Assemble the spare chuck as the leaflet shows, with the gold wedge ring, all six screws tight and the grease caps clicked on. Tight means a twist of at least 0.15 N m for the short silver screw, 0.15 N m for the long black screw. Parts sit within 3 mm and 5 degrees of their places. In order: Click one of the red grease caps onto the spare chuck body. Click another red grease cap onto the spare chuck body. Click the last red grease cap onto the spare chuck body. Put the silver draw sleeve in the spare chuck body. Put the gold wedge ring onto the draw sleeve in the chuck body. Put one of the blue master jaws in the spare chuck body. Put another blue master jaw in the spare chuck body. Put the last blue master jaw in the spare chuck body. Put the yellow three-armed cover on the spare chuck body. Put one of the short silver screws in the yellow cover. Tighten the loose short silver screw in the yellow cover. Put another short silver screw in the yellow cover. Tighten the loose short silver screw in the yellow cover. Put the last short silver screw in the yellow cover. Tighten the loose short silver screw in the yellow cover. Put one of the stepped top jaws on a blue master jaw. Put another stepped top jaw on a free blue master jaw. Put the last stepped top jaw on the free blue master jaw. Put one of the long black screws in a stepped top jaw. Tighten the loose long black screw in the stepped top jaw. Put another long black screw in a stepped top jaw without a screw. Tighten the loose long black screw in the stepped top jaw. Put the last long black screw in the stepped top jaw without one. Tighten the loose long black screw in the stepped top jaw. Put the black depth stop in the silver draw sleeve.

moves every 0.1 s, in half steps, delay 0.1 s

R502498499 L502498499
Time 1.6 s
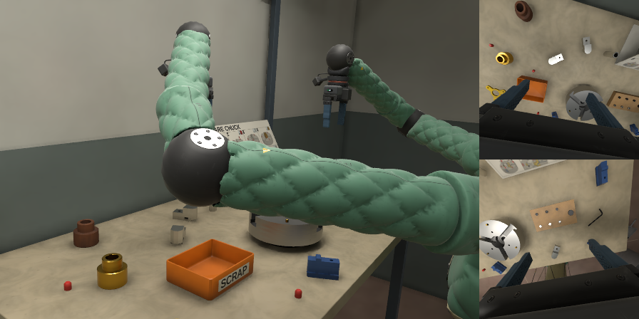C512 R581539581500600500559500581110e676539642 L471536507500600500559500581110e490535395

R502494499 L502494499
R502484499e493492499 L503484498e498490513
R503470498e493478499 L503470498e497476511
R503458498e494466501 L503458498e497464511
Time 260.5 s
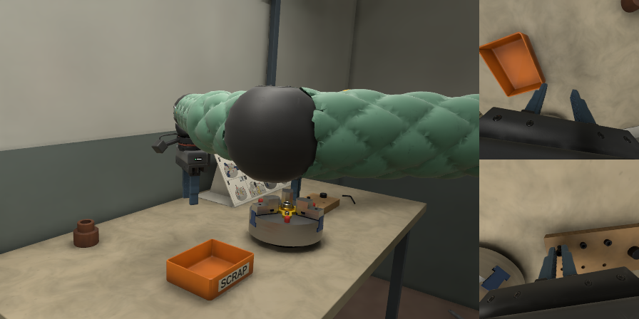C512 R552600573499600501550500586011e672540616 L474579486500600500459500591046e515516365

R502466499
R502482499
hold
hold
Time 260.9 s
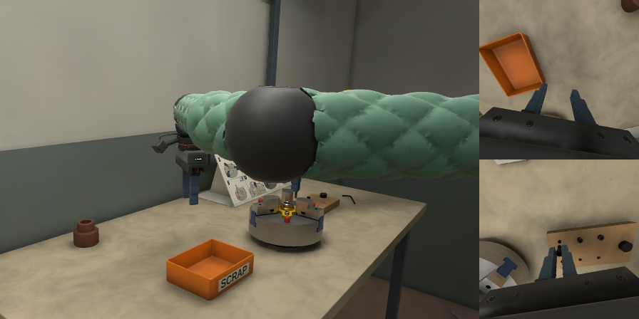C512 R552594573499600500550500586011e672536617 L474579486500600500459500591046e515516365

hold
R501482495500498500500
R497464483500494500500
R486446455500486500500
R476436429499478498500
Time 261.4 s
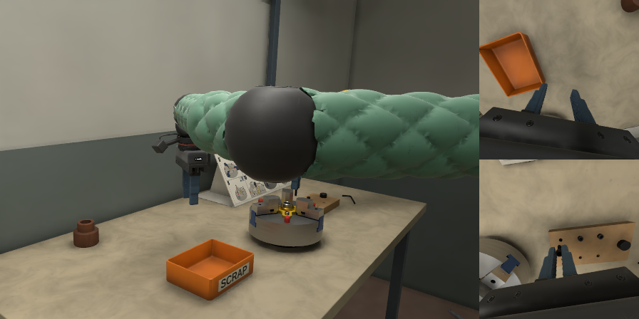C512 R552591571499600500548500587011e671534617 L474579486500600500459500591046e515516365

R468432408499472498500
R465436402500470500500
R466454404500468500500
R472470415500472500500
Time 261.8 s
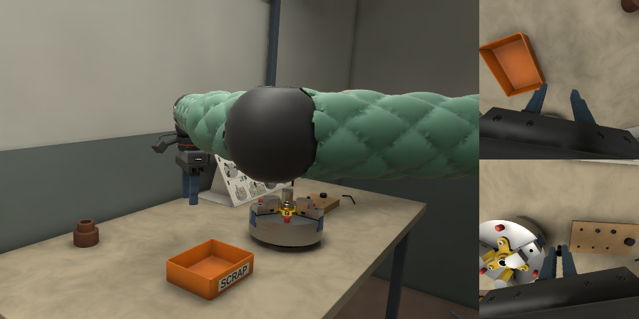C512 R545578553500600500531500595011e658528611 L474579486500600500459500591046e515516365

R483496443500482500500
R493514472498490501500
R500512491
hold
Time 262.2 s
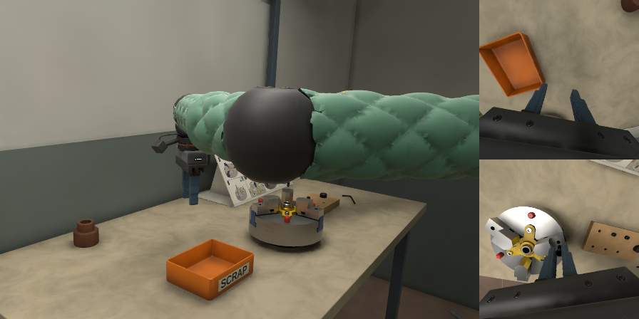C512 R540576540500600500516500599011e648528606 L474579486500600500459500591046e515516366

R503496501500500500500
R502498499
hold
R503506501
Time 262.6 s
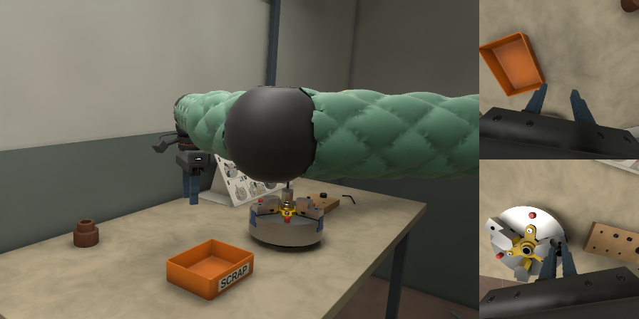C512 R540577540500600500516500599011e648528606 L474579486500600500459500591046e515516365

R505512504
R505516504
R503516501
R504520500
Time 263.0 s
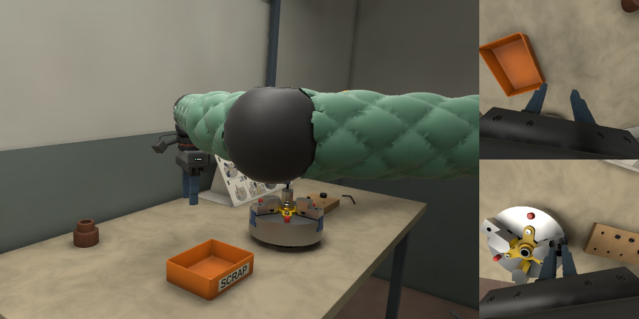C512 R540580540500600500516500599011e648530606 L474579486500600500459500591046e515516365

R504524500
R503518501
R502510499
R502502499
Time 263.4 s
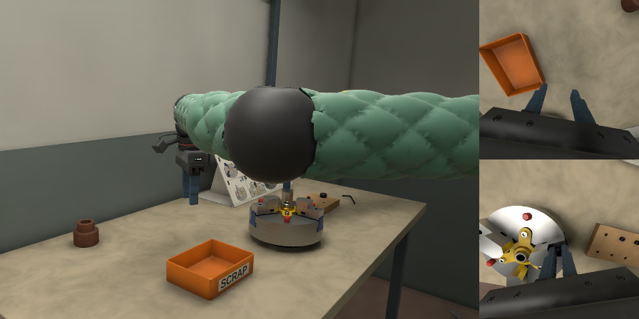C512 R540584540501600500516500599011e649532606 L474579486500600500459500591046e515516365

hold
hold
R504500500500546500500
R505500501500592500500
